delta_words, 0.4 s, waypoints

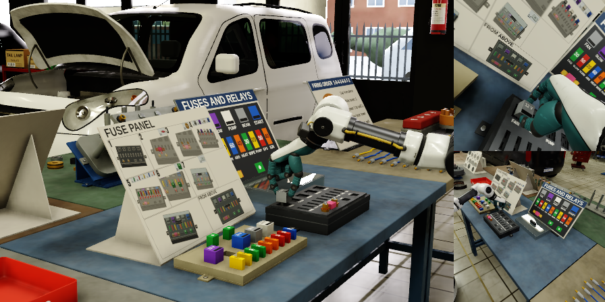R 142 377 1449, -1 100 1, -84 -1 54, 11, tips 15 29 124, 15 67 125, 7 45 62, -10 43 56, -22 42 51. Base. Camera 457, 0 19 98, 100 -1 0

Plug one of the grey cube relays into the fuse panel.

R right 1 down 20 near 1 tipaway 0 close 11t501519493i503482494m500500500r500500500l500500500 B500500500
